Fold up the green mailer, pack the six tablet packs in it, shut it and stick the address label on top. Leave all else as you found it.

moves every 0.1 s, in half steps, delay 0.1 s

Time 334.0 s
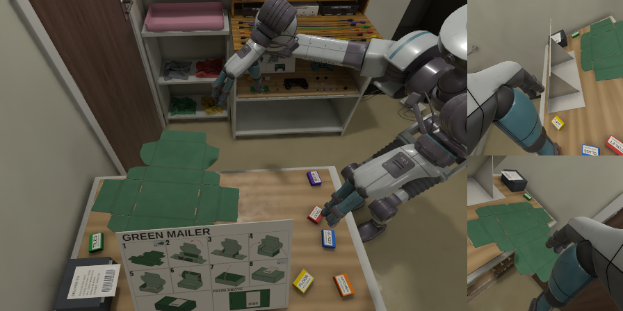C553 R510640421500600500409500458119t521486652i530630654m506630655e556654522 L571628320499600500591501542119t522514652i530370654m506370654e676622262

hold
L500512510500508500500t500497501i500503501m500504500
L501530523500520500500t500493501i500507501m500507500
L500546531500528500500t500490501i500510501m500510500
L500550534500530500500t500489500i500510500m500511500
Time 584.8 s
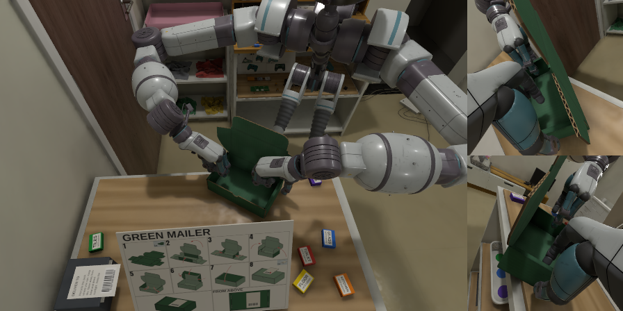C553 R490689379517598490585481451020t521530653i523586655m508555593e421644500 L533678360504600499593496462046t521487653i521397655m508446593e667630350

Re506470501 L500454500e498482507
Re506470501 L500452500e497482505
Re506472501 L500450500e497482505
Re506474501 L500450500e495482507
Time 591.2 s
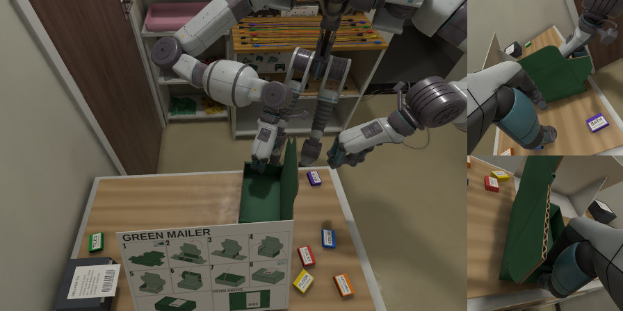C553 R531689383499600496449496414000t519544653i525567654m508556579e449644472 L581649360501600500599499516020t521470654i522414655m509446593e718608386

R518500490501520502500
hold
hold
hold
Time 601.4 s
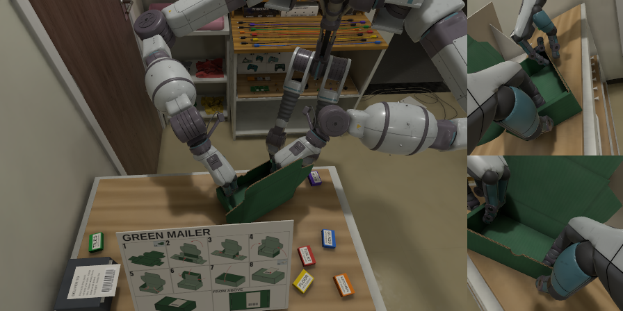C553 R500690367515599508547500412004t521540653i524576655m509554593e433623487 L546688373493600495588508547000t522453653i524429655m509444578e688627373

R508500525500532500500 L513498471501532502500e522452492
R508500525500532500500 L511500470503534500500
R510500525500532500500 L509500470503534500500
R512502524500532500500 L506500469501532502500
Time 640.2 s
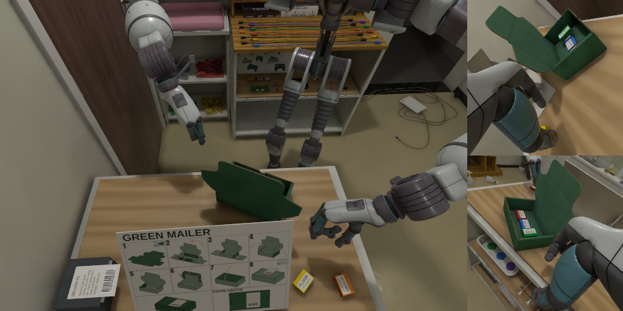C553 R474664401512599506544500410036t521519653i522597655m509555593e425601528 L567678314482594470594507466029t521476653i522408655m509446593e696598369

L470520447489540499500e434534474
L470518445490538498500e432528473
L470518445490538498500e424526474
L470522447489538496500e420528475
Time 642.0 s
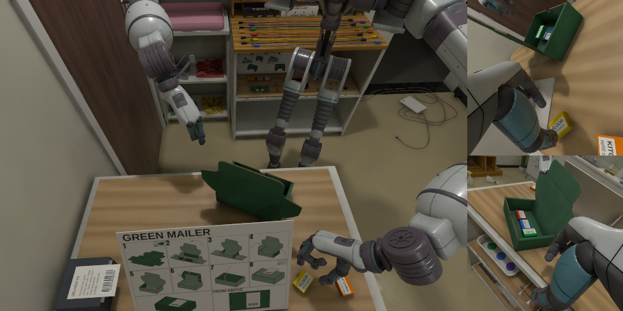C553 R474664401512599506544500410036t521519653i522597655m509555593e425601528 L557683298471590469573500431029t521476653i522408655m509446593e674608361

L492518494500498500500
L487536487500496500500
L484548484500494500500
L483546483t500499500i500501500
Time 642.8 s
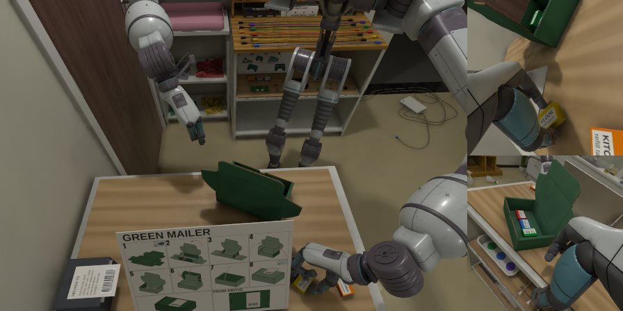C553 R474664401512599506544500410036t521519653i522597655m509555593e425600528 L552695293472591468575500434022t521472653i522412655m509446593e666614360

Lt500499500i500501500m500499500
Lt500498500i501504500m500500499
L502502499t500494499i501509498m500500497
Lt501486497i503516496
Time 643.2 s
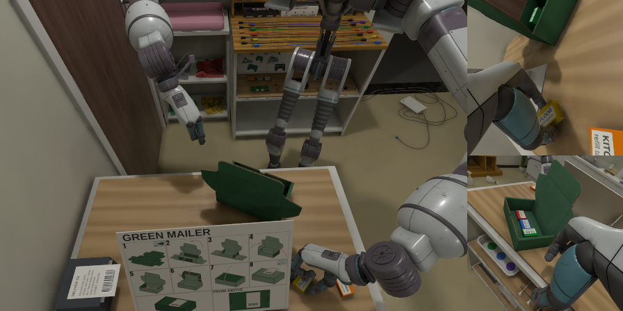C553 R474664401513599506544500410036t521519653i522597655m509555593e425601528 L552695293472591468575500434019t522469653i522414655m509446591e666614360

Lt501486497i502516496m500500496
L502494499m500500496
L500456500t501487497m500500496
L501414502500498500500t501489498i502512498m500500496e525454495
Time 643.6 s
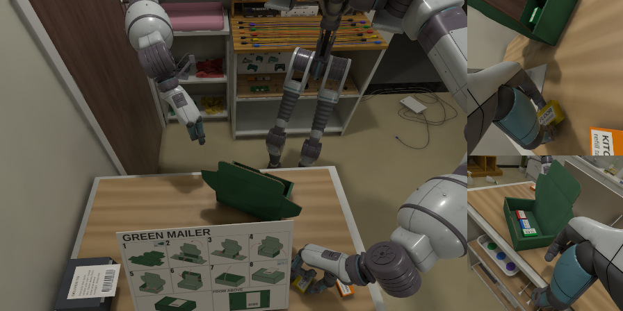C553 R474664401513599506544500410036t521519653i522597655m509555593e425601528 L553695293473591468575499434016t522468653i523417654m509446586e667613360

L510390518500494500500t500490498i501510498m500500496e548438499
L526404541500492500500t500492498i501508498m500500496e569440508
L542436567500492500500t501493499i501507499m500500497e587456521
L557466585501492502500t501492498i501508498m500499497e599468532
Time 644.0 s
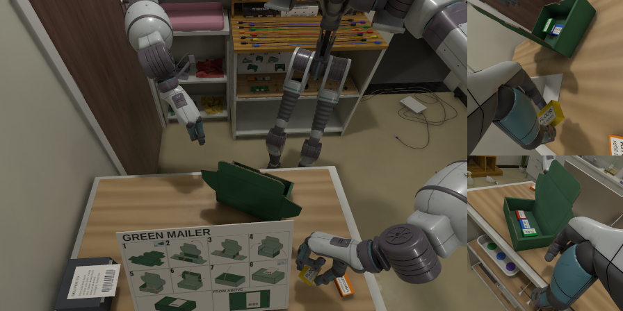C553 R474664401513599506544500410036t521519653i522597655m509555593e425600528 L555676298474590466578499437017t521468653i523417654m509446581e679601362

L564490597503492500500t501490498i501510498e603478540
L563494598503492500500t501488497i502512497m500499499e598480544
L560494598503492500500t501487497i502514497e592480546
L553494599501492502500t501486497e582480546
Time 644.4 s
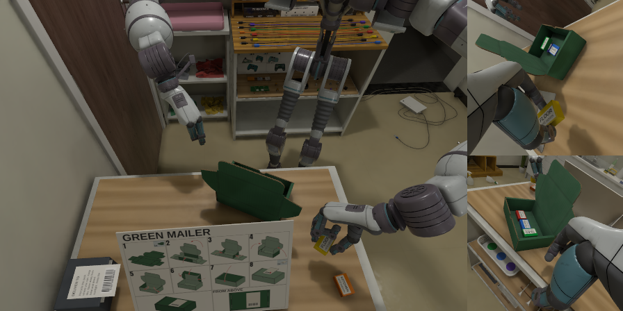C553 R474664401513599506544500410036t521519653i522597655m509555593e425601528 L568673317476590465582499442017t522468653i523417654m509445579e699597370

L520498600500492500500t501485497i502515497
L478498596500492500500i502515496
L434504580502492499500
L408508565503492500500e444496463
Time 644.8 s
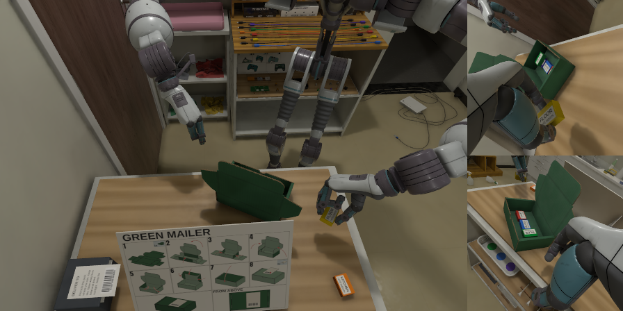C553 R474664401512599506544500410036t521519653i522597655m509555593e425601528 L570672337478590463585499447017t522468653i523417655m509444579e705594373

L395506555503492500500e423496454
L397506554502492499500e416498455
L397504554500492500500
L398508555498492501500
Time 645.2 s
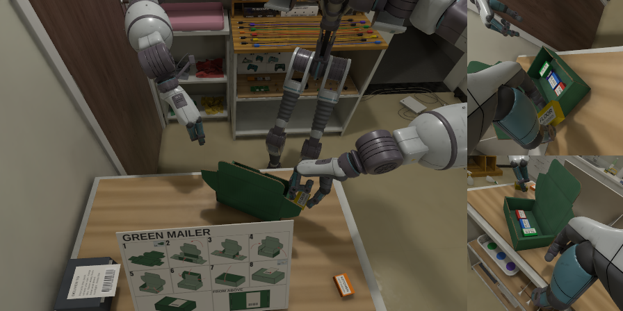C553 R474664400512599506544500410036t521519653i522597655m509555593e425601528 L550673348481591463588499452017t522468653i523417655m509444579e688594364

L396510557500492503500
L400516551500492500500
L422544538500494500500e421544482
L448572525498496501500e445554493
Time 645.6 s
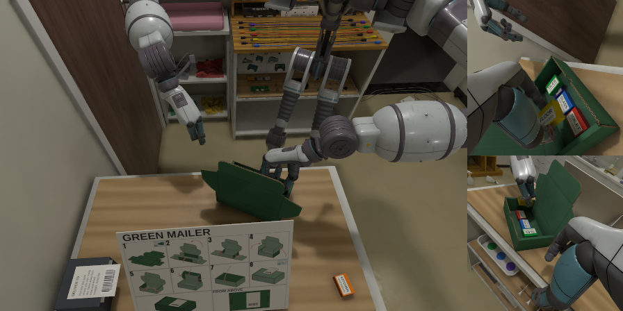C553 R474664401512599506544500410036t521519653i522597655m509555593e425601528 L530676359483591462590499457017t522468653i523417655m509444579e670601359

L479580512e474554503
L495564504e489542506
L503534497
Lt502487497i502512497
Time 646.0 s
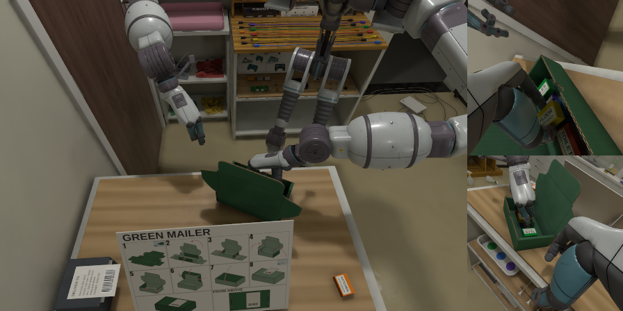C553 R474664401512599506544500410036t521519653i522597655m509555593e425601528 L525690361483591462591500458017t521468653i523417655m509444579e666609359

Lt502492498i501507498
Lt502494499i501505499
Lt501494499
L502502499
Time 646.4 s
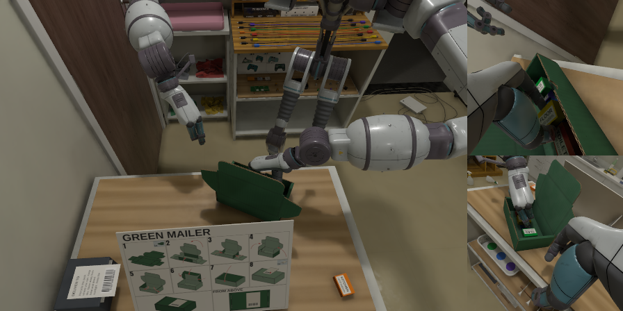C553 R474664401513599506544500410036t521519653i522597655m509555593e425601528 L525690361482591461591500458018t523468653i523416654m509444579e666609359

L502504499
L500506500500498500500t500497499i500503499
Lt500501500i500501500
Li500499500
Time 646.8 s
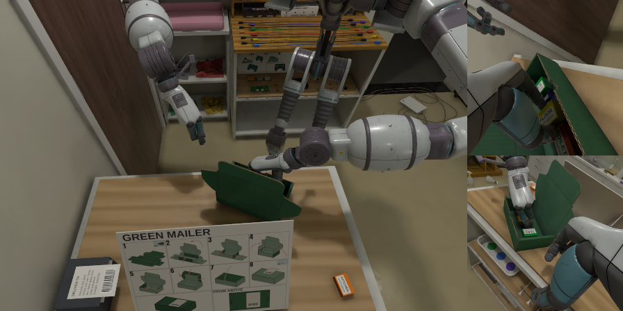C553 R474664401512599506544500410036t521519653i522597655m509555593e425601528 L525690361482590461591500459018t522469653i523416654m509444579e667610360

hold
Lt501501500i500498500
Li500498500
Lt501503500i500496500
Lt501504500i500495500
hold
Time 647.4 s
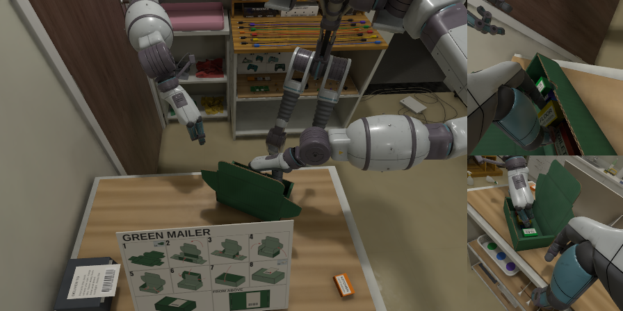C553 R474664401512599506544500410036t521519653i522597655m509555593e425601528 L525690361482590461591500459022t522471653i523414654m509444579e667610360

Li500496501
L502480499
L503440497
L518414488502496499500t500503500i499497500m500501505
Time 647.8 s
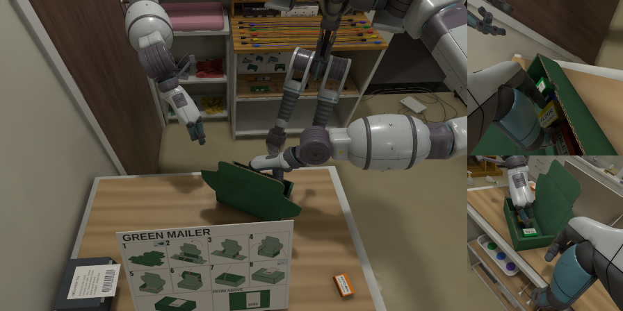C553 R474664400513599506544500410036t521519653i522597655m509555593e425601528 L525683361482590461591500459027t523474653i523410655m509444579e668608359

L548424473507490499500t499503501m500500507e552442504
L578452459512484498500m500500507
L595474448514480499500t499500500m500500508
L599490444516480497500m500500506
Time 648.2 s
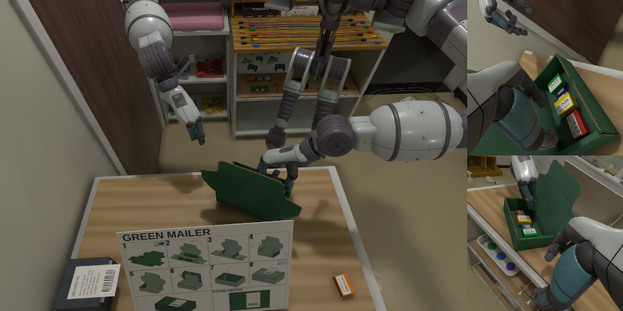C553 R474664401513599506544500410036t521519653i522597655m509555593e425601528 L539674354487593465595502468030t522477654i522408655m509445587e681599362

L599494444516480497500m499501505e584478532
L598492446514480499500e578478535
L598492446514480499500m500500502e575480537
L598494446516480497500e569486537
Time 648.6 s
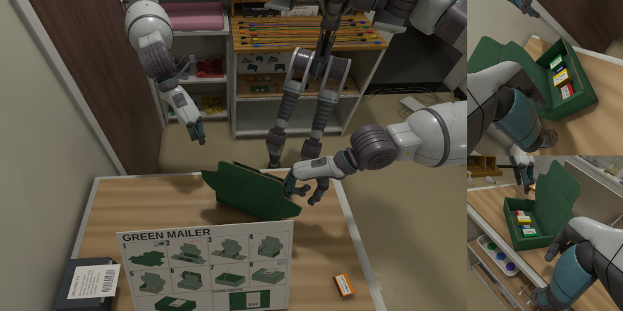C553 R474664401513599506544500410036t521519653i522597655m509555593e425601528 L558673343492596474598504482029t522476653i522407655m508446592e697595369

L597494441516480497500e563488536
L586502432514480499500e547492529
L567506414513478497500
L544516402513478497500
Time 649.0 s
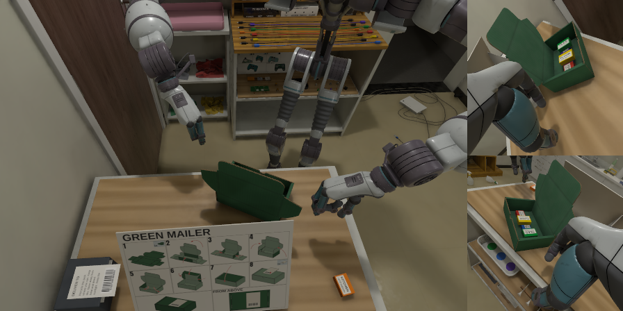C553 R474664401512599506544500410036t521519653i522597655m509555593e425601528 L576673330495598483600504496029t522476653i522407655m509446593e707593375

L520524393515480496500
L507528388514480499500
L502528387514480499500e446512469
L504526388512478498500
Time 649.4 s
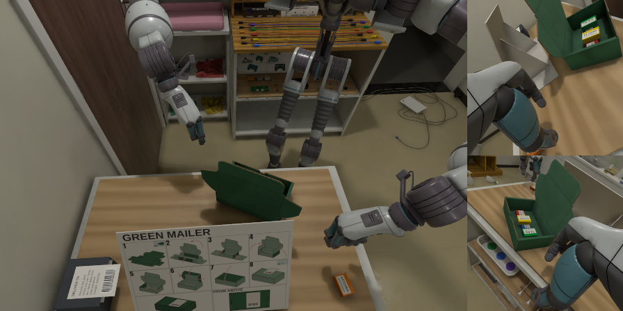C553 R474664401512599506544500410036t521519653i522597655m509555593e425601528 L579678308498600493599502510029t522476653i522407655m509445593e699597370

L505526390512480498500
L503522412509484498500
L502514452
L500502487499496498500
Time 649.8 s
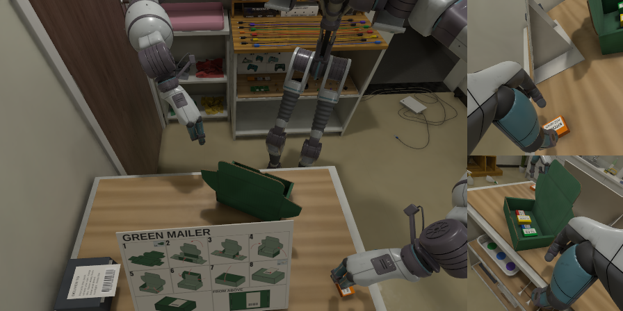C553 R474664400512599506544500410036t521519653i522597655m509555593e425601528 L579682291500600501598500521029t522476653i522407655m509445593e689600365

hold
hold
hold
hold
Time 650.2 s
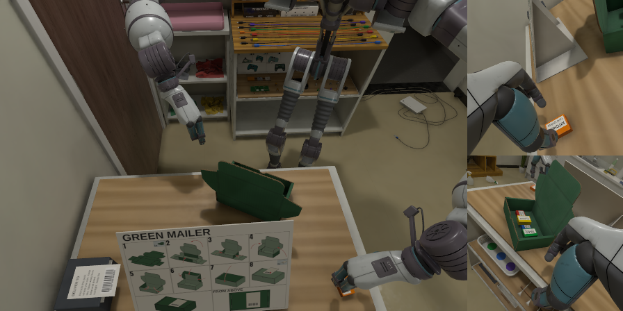C553 R474664401512599506544500410036t521519653i522597655m509555593e425601528 L580682292500600500598500522029t522476653i522407655m509445593e689600365

L499532493500498500500
L500560490500496500500t500499500i500502500e481524495
L501576494t500496500i501505500e482530497
L501560494t500499500i500501500e486524499
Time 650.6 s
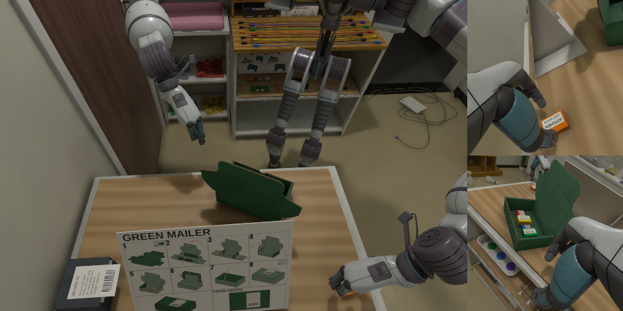C553 R474664401512599506544500410036t521519653i522597655m509555593e425601528 L580691290500600500597500523027t522475653i522409655m509445593e687604365

L501540502t500495499i501505499m500500499
L500512500t499500500i500502500m499500500
Li500501500
Lt500495500i500505500m500500498
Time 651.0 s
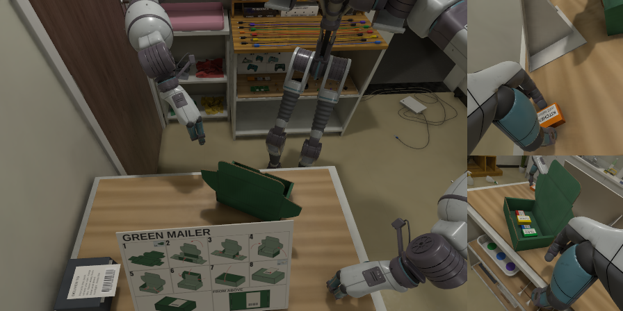C553 R474664401512599506544500410036t521519653i522597655m509555593e425601528 L580696290500600500597500523024t521473653i522412655m508446593e686606365

Lt501489498i501511498m501501496
Lt501484497i502516497
Lt501486497i502514497m500500496
L500494500t501486497i502514497m500500496
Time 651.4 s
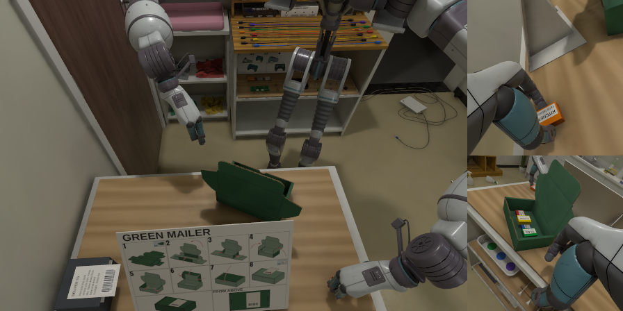C553 R474664401513599506544500410036t521519653i522597655m509555593e425601528 L580696290500600500597500523016t522468652i523416654m509446588e686606365

L500456500500496500500t501486497i502515497m500500496
L500414503500490500500t501485497m500500496
L498390520500480500500m500500496e540432508
L497404547502474499500e547428513
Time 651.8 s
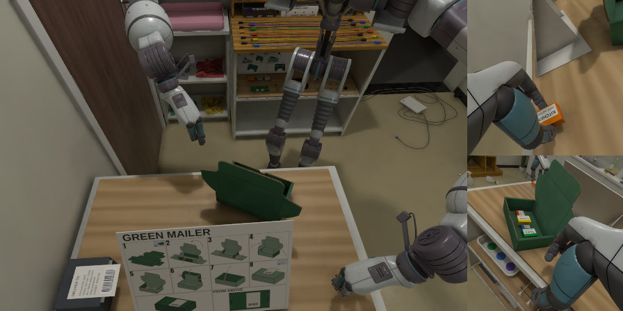C553 R474664400513599506544500410036t521519653i522597655m509555593e425601528 L580682291500600500595500530016t521467653i523417655m509446583e690599366

L495436579500470500500m500499497
L496468602500470500500
L496488615500470500500
L493490614502470499500i502515496m500499498
